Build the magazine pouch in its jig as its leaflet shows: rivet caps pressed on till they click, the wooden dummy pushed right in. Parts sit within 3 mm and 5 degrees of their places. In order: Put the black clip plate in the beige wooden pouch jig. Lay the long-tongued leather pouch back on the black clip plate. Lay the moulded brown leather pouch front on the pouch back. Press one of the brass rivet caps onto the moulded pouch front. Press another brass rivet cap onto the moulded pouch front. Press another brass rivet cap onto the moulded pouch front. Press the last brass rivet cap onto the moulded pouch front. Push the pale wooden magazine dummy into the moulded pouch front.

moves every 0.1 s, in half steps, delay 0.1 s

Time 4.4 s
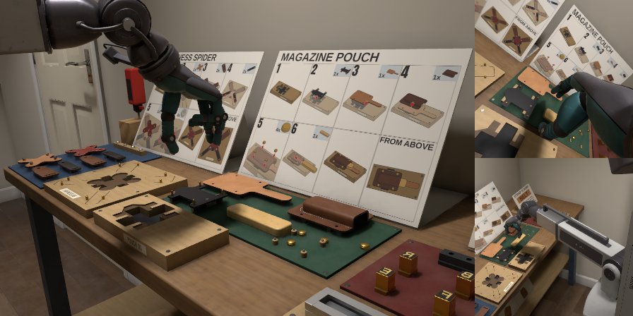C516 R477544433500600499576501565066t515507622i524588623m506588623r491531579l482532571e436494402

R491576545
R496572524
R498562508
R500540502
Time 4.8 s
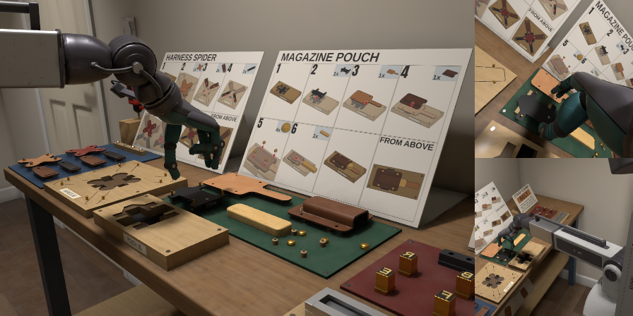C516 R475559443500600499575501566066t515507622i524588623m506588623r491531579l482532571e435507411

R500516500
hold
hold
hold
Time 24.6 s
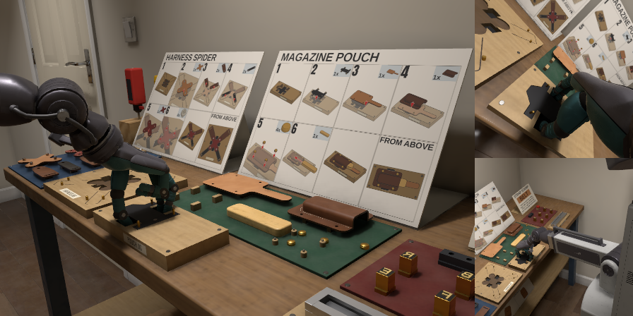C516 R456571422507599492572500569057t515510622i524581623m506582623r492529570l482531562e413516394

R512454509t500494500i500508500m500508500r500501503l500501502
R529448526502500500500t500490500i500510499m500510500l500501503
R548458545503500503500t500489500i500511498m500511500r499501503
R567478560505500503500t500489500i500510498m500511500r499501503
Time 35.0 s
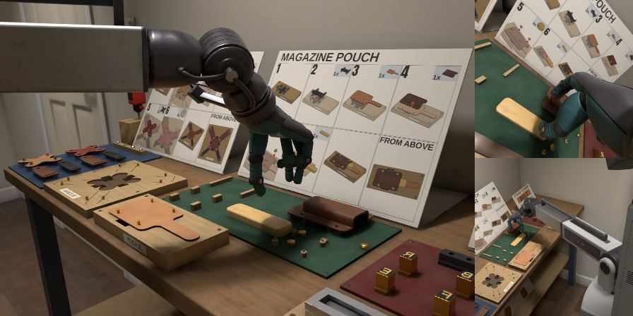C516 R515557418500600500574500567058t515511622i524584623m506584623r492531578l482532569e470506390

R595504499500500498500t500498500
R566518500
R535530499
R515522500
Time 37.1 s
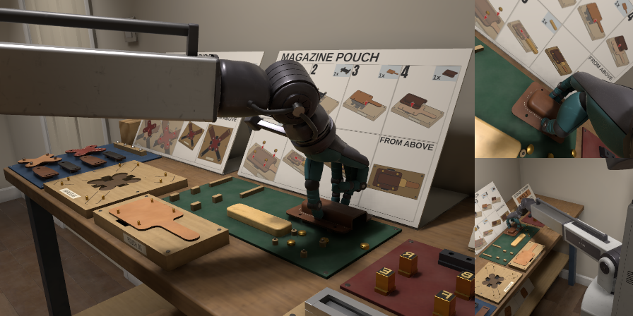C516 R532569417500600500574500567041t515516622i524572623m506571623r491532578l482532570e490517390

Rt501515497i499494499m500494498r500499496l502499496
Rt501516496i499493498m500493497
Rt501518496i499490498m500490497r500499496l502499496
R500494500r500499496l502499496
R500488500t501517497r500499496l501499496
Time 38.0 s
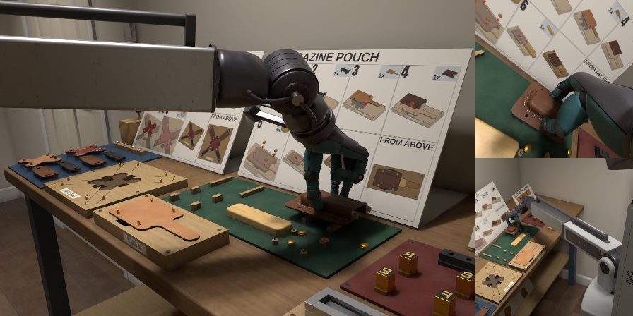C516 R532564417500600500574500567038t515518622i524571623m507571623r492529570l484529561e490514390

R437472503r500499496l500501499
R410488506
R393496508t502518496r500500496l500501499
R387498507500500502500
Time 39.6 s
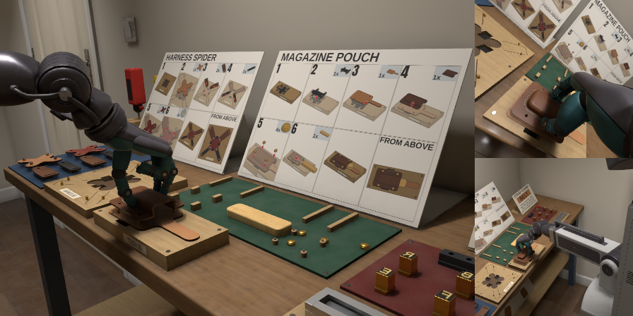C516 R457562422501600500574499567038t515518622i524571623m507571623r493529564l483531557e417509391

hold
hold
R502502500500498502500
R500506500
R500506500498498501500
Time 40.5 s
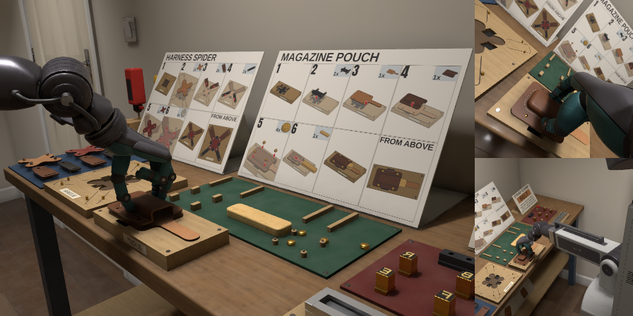C516 R456564422499600499573501568038t515518622i524571623m507571623r493529564l483531557e417511391

R502506500
R500504500
hold
hold
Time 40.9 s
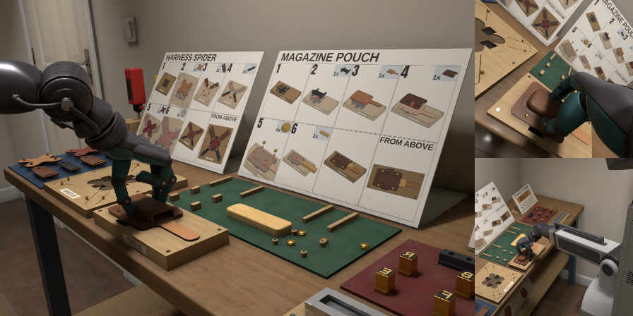C516 R456566422499600499573501568038t515518622i524571623m507571623r493529564l483531557e416512391

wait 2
R502502499t501509498i500496499m500496499r500500499
Rt501500500i499500500m500499500r500500499
Rt500499500i500501500m500501500r499500500
Rm500501500r499500500
Rt499500500i500501500m500501500r500500499
Rt500499500i500501500m500502500r500500499
R502498500t500495500i500505500m500506500r500500501l500500501
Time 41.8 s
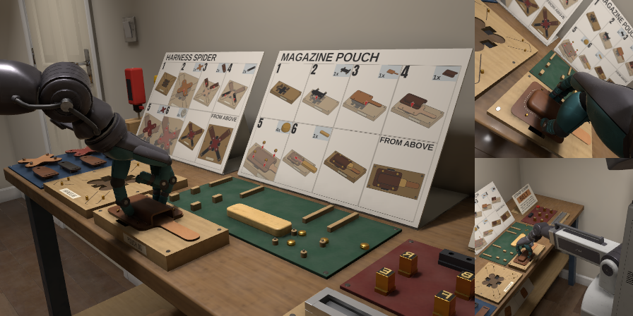C516 R456566422500600499573501568042t515515622i524573623m507572623r493529564l483531557e416512391

R502492500t500493500i500510500m500513500r499501505l500500502
R502482500i500510500r499501506l500500508
R500470500t499498500m500507500l500500506
R502462500t499501500m500502500r500500506l499501509
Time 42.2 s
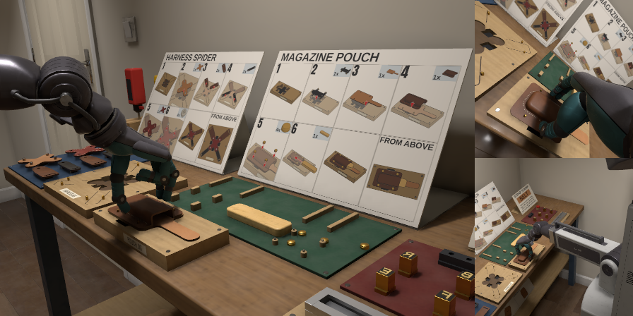C516 R456563422499600499573501568059t516509622i524582623m507584623r492530570l483530561e416510391

R502464500r500500505
R502478500r500500505l500501505
Rr500501503l501501503
Rl500501502
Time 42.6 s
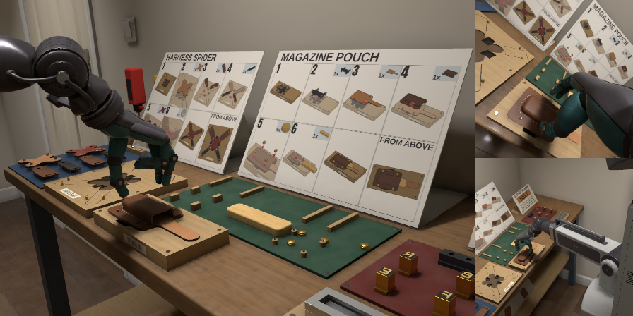C516 R456557422499600499573501568059t514510622i524584623m507585623r492530577l482532569e416505391

R502500500r499501501l500501502
Rl500501502
Rt500498500i499504500m499495499
Rt501492501i497510499m498486497
Rt500485500i494516497m498467484
Rt500483500i494515496m500461474
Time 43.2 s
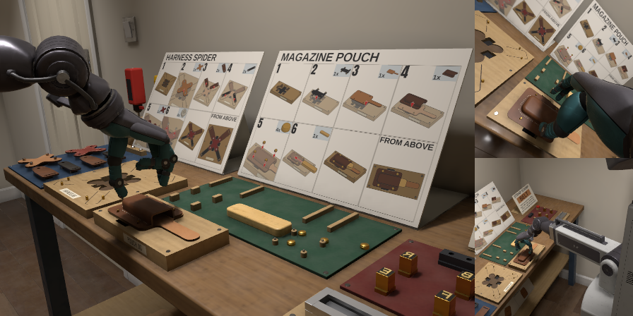C516 R456557422499600499573501568062t515506623i522590623m505575621r491531578l482532570e416505391

Rt500487499i495510497m502468470
Ri497505498
hold
Rm500498495
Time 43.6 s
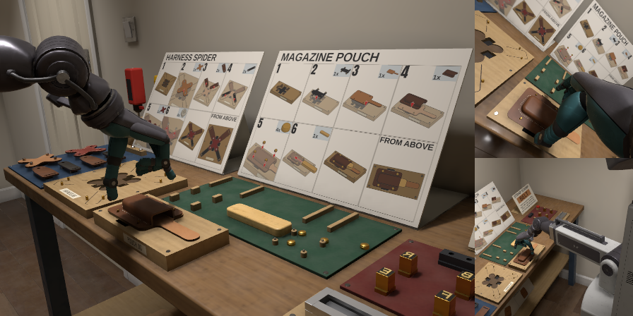C516 R456557422499600499573501568065t515491622i516603619m506538590r491531578l482532570e416505391

R504500499t500501500i500498501
R522500493500502500500t500505500i500495502
R545502485500506500500t500508500i499492502
R568504476500510500500t500511500i499491502
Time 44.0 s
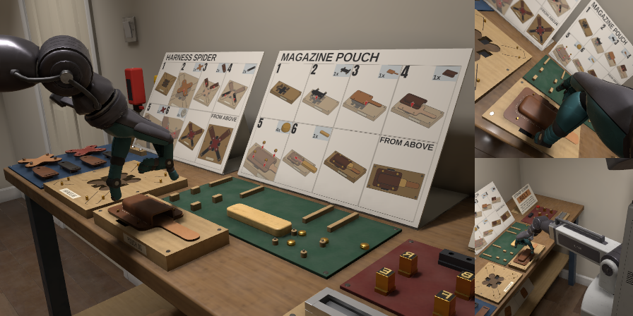C516 R458557422500600499574501568063t515492622i516601619m506537587r491531578l482532570e418505391

R582504471500512500500t500510499i499491500
R593504468500512498500t500511493i500491495
R600504463500512498500t500511487i500491490
R604504462500514500500t500509487i501490486
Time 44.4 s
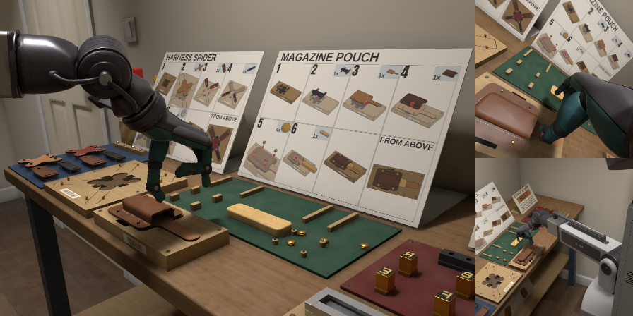C516 R474558416499600500579501562043t515505621i515589620m506537587r491531578l482532570e431506388

R604504464500514500500t501509490i502490488
R604504462500514498500t501509494i502490493
R602504462499514498500t502510496i502490498
R602504464499514498500t502511497i501495499
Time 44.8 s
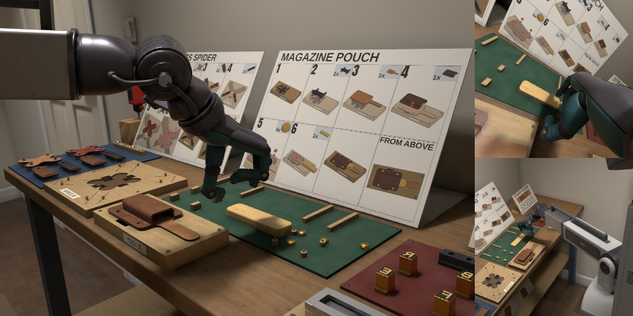C516 R498558406499600500585501553022t516519606i517575605m506537587r491531578l482532570e451507383

R602504464500516498500t501504499i501495500
R602504464500516498500t500503499i500496500
R602504462500514498500t500501500i500496500
R602508464499514498500t500502500
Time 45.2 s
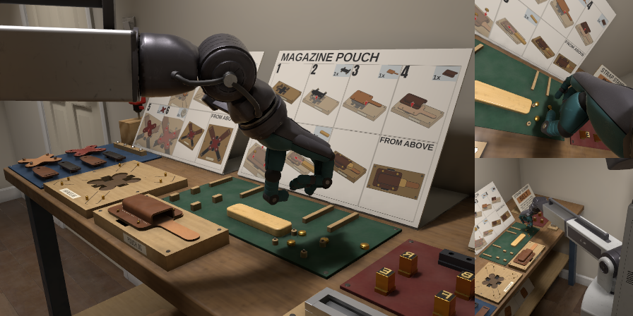C516 R520559398499600501590500543012t517526604i518569605m506537587r491531578l482532570e470508379

R598514465499514498500t500499499i500498499
R577534474500510498500t500502499i501495498m500499498r500500498l501500499
R550554484500506498500t500501500i500499500m500499500r501500500l501500501
R525558492t500502500i500498500m500500499r500500499l501500500
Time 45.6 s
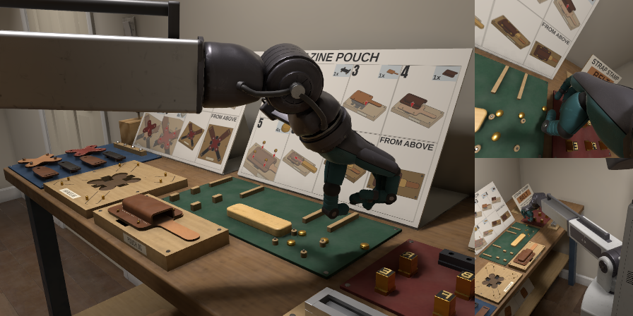C516 R538564392500600501593500536009t517527603i518565604m506536586r491531578l482532570e488511374

R507550498498502500500i499502501m500501501r500500501l500500501
R500530500
hold
Ri500501500
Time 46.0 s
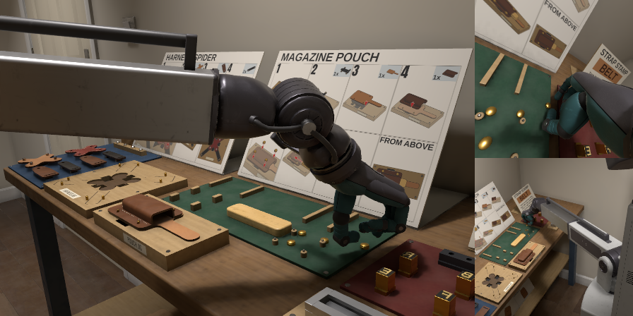C516 R540572391500600500594500535008t517529604i518566605m506536586r491531578l482532570e491520374

Rr500500499
R500502502t500501501i500498500
R501510504t500504500i500495499
R504518509
R502522507t500504500i501495499
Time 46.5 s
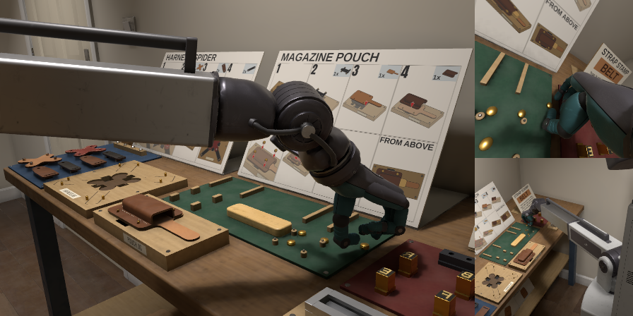C516 R540573391500600500594500535007t517530604i518565605m506537587r491531578l481532570e491521374

R501518502i501495499
R500510500t500502500
Rt500502500i500496500
Rt500503500i500496499
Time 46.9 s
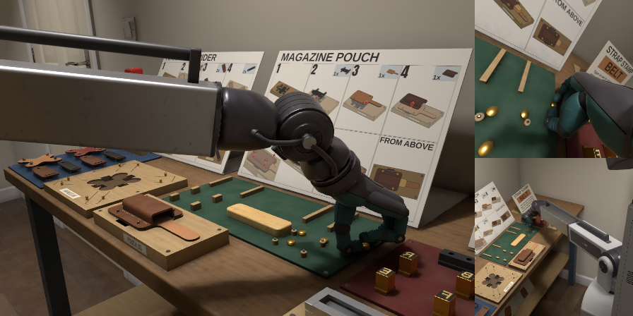C516 R540577392500600500594500535000t517534604i519559603m506537587r491531578l481532570e491524375

Ri500498500
Rt500501499i500499499m500499499r500500499l501500500
Rt501502498i501497498m500498496r500499496l502499496
hold
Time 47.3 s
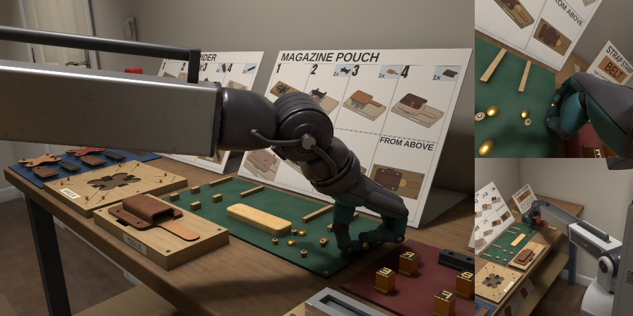C516 R540577392500600500594500535000t517535604i519558603m506536586r491531578l482532570e491524375

Rt501504499i501496499m500498496r500499496l502499496
Rm500498496r500499496l501499496
R501502502m500498496r500499496l501499496
R501498502t500503498m500499496r500499496
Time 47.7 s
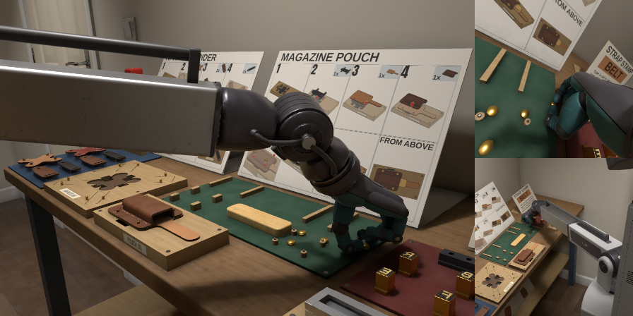C516 R540577392500600500594500535000t518536604i520557603m506534581r492530573l483531564e491524375

R501492502m500499496r500499496l501500497
R502482500m500499496r500499496
R500472500
R500458500i500496497m500500497r500500496l500501499
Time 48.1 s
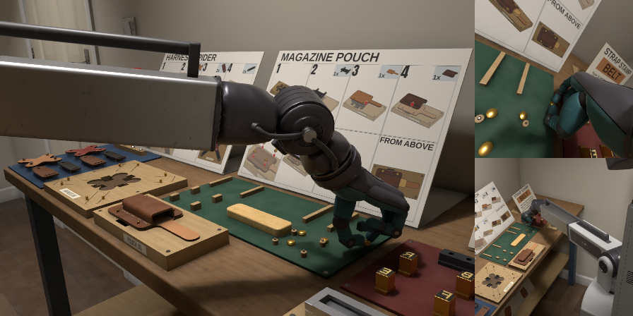C516 R540575392500600500594500535000t518537604i520557604m506533577r492529570l483530561e491522375

R496446501500502500500
R472444505500512500500
R443452512500522500500
R419472517500528500500
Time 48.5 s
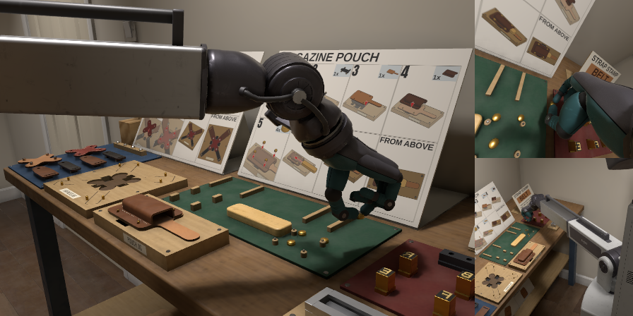C516 R536563393500600500596500529000t518537604i519557603m506533574r492529567l483531559e488513376

R411490519500532500500i501496498m500500499r500500497l501500500
R406500520500536502500
R404500519500536502500
R406500520500536502500
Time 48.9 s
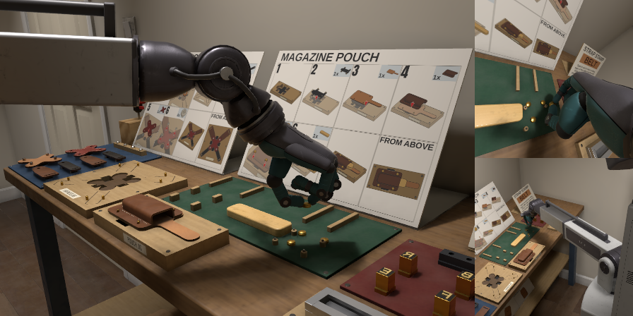C516 R517561397501600501600499505000t518537604i519557604m506533573r492529566l483531558e468510384

R406502520500536502500
R406502520500536502500
R404502519498536501500
R404502519497534503500
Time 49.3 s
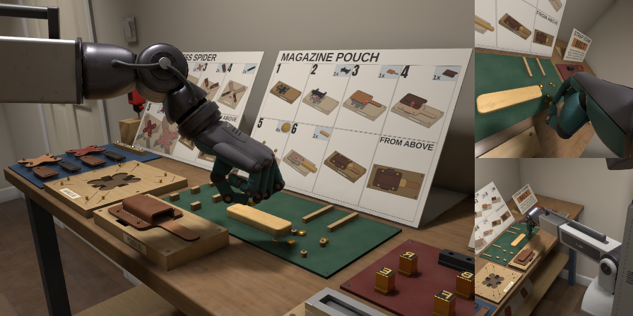C516 R500561400501600501598499482000t518537604i519557604m506533573r492529566l483531558e448509393

R406502520499534504500
R407502518500536502500
R407502518500536502500
R404502519499536504500
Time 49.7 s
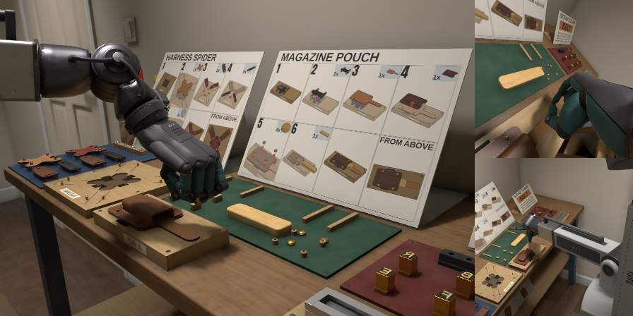C516 R478561404502600501589499455000t518537604i519557604m506533573r492529566l483531558e431509401

R407504518499536504500
R415512518499532504500
R430520515500526502500
R458532510500516502500
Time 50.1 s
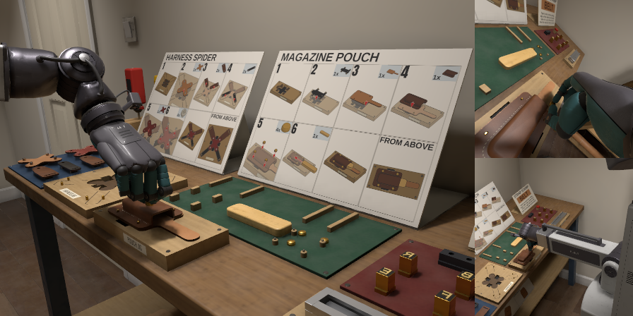C516 R459562408501600501576500435000t518537604i519557604m506533573r492529566l483531558e416509409

R483538504499508504500
R498528501
hold
hold
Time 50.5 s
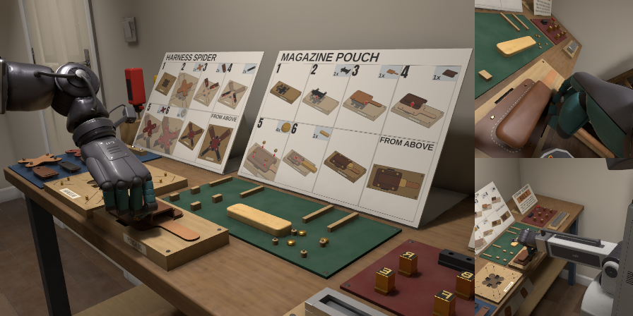C516 R455568409500600501572500431000t518537604i519557604m506533573r492529566l483531558e412514411

hold
R502500500498500500500
R504502499499500498500
hold
R502504500
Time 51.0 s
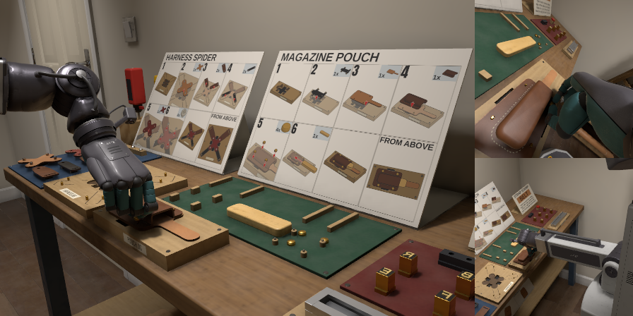C516 R455568409501600500572499431000t518537604i519557604m506533573r492529566l483531558e412514412

R500506500
R500508500
hold
hold
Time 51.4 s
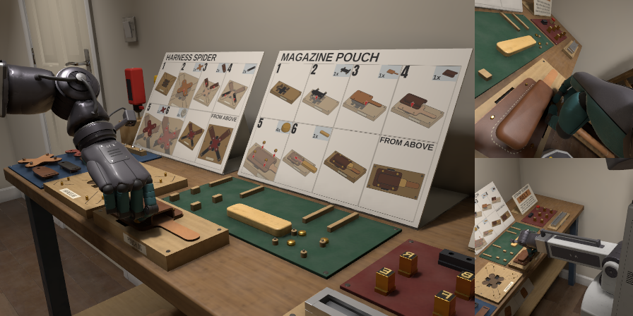C516 R455569409501600500572499431000t518537604i519557604m506533573r492529566l483531558e412515412

R502506500
R502512500
R502516500
R502518500
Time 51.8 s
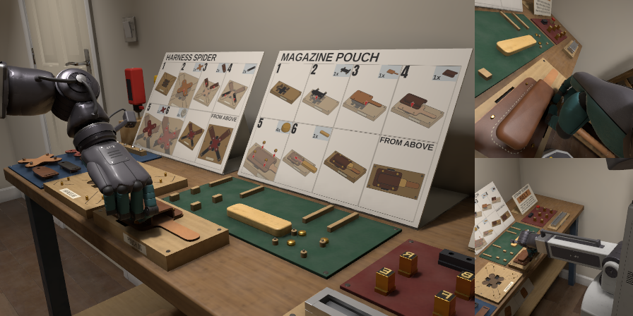C516 R455570409502600500572499431000t518537604i519557603m506533573r492529566l483531558e412516412

hold
hold
R502512500i500497499
R502508500t500501500i500499500r500500499
R502504500t500499500i500501500r500500501l500500501
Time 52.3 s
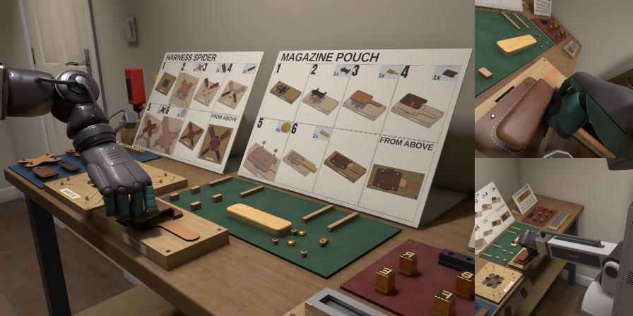C516 R455570409502600500572499431000t518537603i520558602m506533573r492529566l483531558e412516412

R502502499r499500500l499500500
Rt500498500r500500499l500500499
Rt500498500i500502501r500500499l501500500
Rt500496502i499504501l501500500
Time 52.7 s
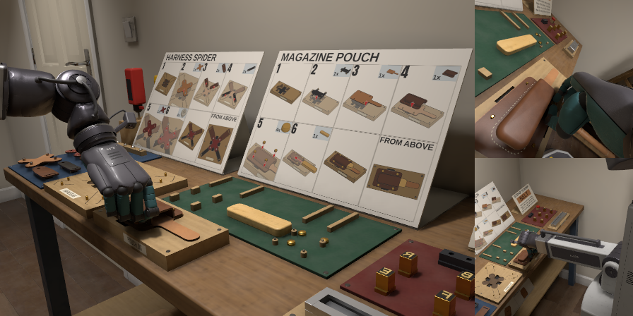C516 R455570409501600500572499431000t518536603i520558602m506533573r492529567l482531558e412516412

Rt500493501i499509503m500501503r500500503l500500502
Rt500493501i498508502m500502508l499501505
Rt499495501i499505502m500501506l500500505
R502498500t500498500i499503501m500501504r499502506l500501509
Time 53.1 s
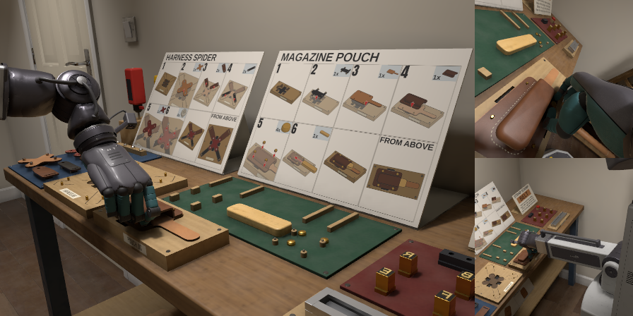C516 R455570409501600500572499431005t518530604i519565604m507533576r492529568l483531560e412516412

R502478500i499502502m500501503r499502506
R506458500m500501503r499502506l500501505
R532452496500496500500m500501503
R562460491500490500500t499500500i500499500m500501503r500501502l500501502
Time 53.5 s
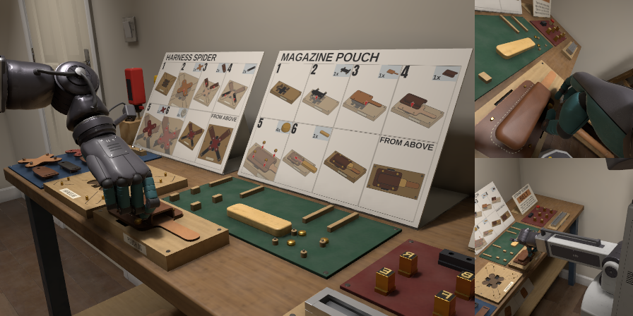C516 R455566409501600500572499431009t518528604i517568606m507535581r491531576l482532568e412512412

R588476485500486500500i500499499m500501503l500501502
R605490483500484500500m500501503r500500501
R610500482500484500500m500501503l500500502
R610502482500484498500
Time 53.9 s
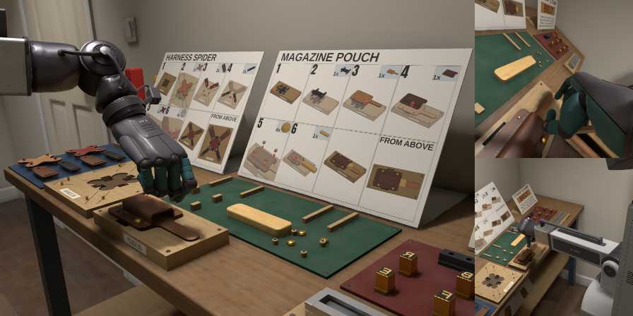C516 R469560406501600500577499436009t517528604i517568605m507535584r491532578l482532569e426508408

R610502482500484498500
R610502482500484498500
R612502483500484498500
R612502483500484498500
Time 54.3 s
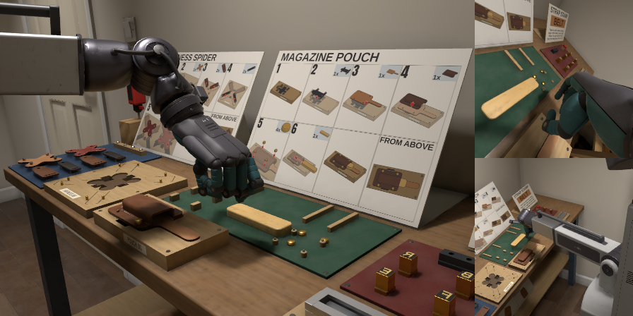C516 R495560402500600500585500447009t517528604i518568605m507536586r491531578l482532570e447508404

R610502482500484498500
R605508483500484498500
R586530487500486498500
R560552490500490498500
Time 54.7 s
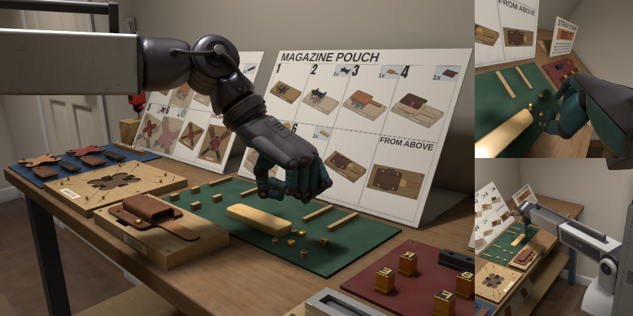C516 R518560398500600500590500457009t517528604i518568605m507536586r491531578l482532570e468509399

R530558497
R508552500
R500532500
hold
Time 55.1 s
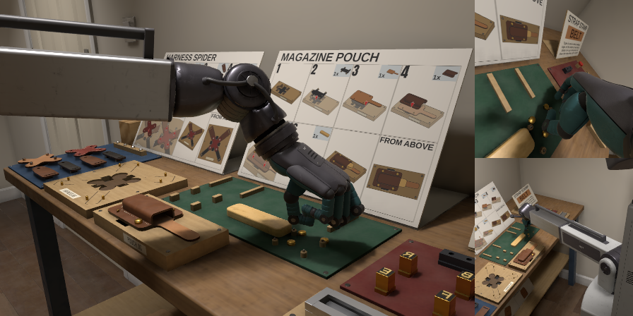C516 R526571397500600500592500461009t517528604i518568605m507536587r491531578l482532570e475518397

hold
hold
R503510503t500503500i500497500
R507520504t500505500i500495500
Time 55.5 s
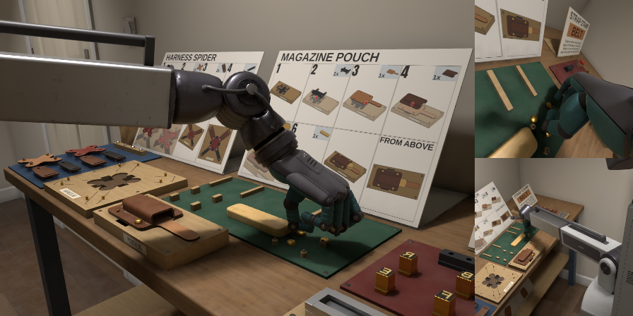C516 R526572397500600500592500461009t517528604i518568605m507536587r491531578l482532570e475519397

R505522503
R502518500i501495499
R500510500t500502500i501495499
Ri501495499
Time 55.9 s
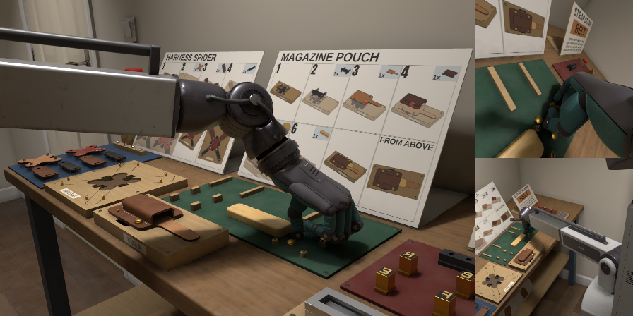C516 R527576397501600500592500461002t517532604i518563605m507536587r491531578l482532570e476523397

Rt500502500i500496500
Rt500503500i500496499
Rt500504500i500498500
Rt500501499i500498499m500500499r500500499l501500500
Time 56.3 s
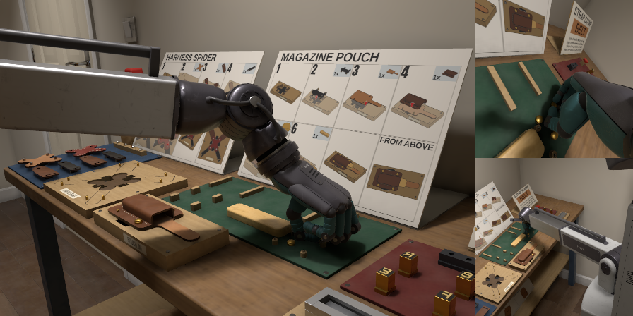C516 R526576397501600500592500461000t517535604i519557604m507536587r491531578l482532570e476523397

Rt501502498i501497498m500498496r500499496l501499497
Rt501502498l502499496
Rt501504498i501496498m500498496r500499496
Rm500498496r500499496l502500496
R502496500m500498496r500499496l501499496
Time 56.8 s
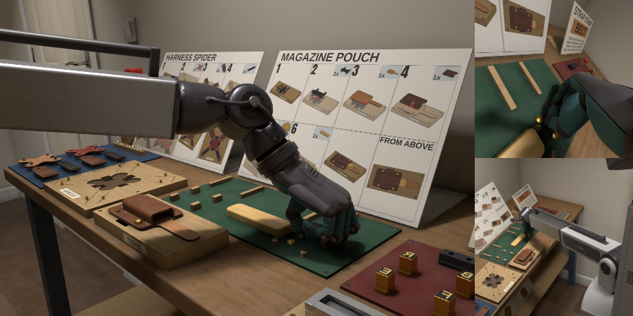C516 R526576397501600500592500461000t518535604i520557603m507535583r491531576l482531567e476523397

R502490500m500499496r500499496
R502482500m500499496r500499496l501500497
R500472500m500499496r500499496
R500458500
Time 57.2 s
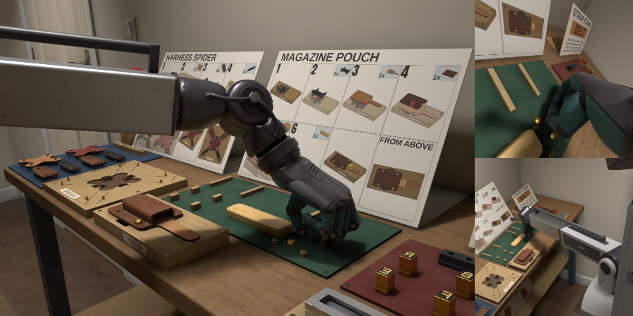C516 R527574397501600500592500461000t518537604i520557603m507533578r492529571l483530562e476521397

R495446503500502500500m500500497r500499496l500500498
R470446513500508500500
R440454524500516502500
R416474532500522502500
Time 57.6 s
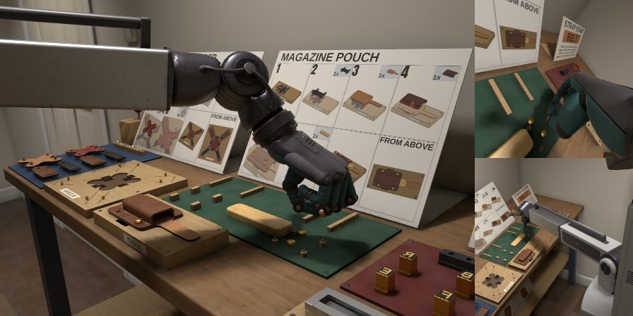C516 R524564398501600500591500459000t518537604i520557603m507532574r492528568l483530559e473513399

R404490536500526502500
R400500539500528502500t499502498m500500499r500501498
R400502539500528502500
R397502540500528502500
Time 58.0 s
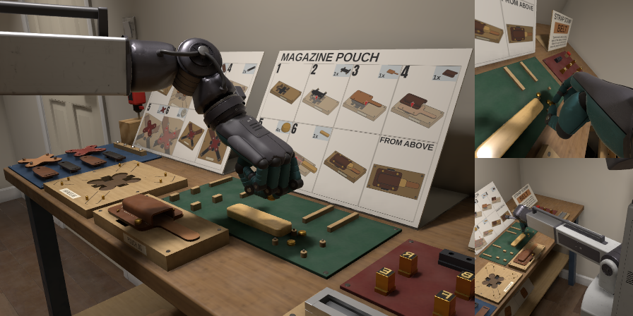C516 R505561406501600501582500443000t518537604i520557603m507532574r492528567l483530559e457509408

R400502539500528502500
R400500539500528502500
R402502537500526502500
R411508535500524502500
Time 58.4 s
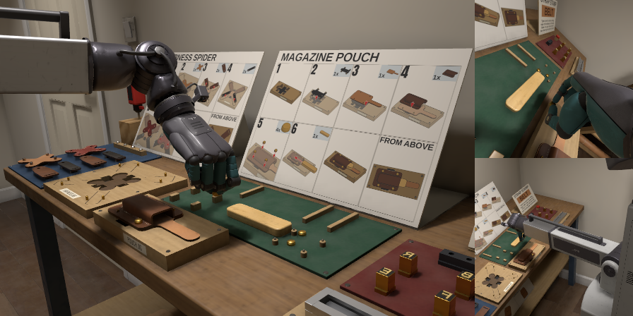C516 R483561414501600501569500428000t518537604i519557604m507532573r492529567l483530559e440509418

R425518528499522504500
R454530517499514504500
R482538508
R497526503
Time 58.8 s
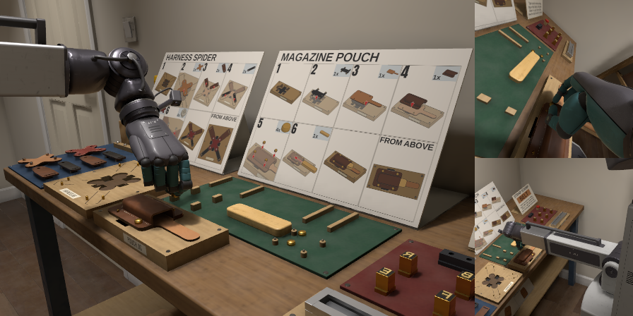C516 R468564420501600500558500419000t518537604i519557604m507532573r492529567l483530559e429512426

hold
R500502500
hold
hold
hold
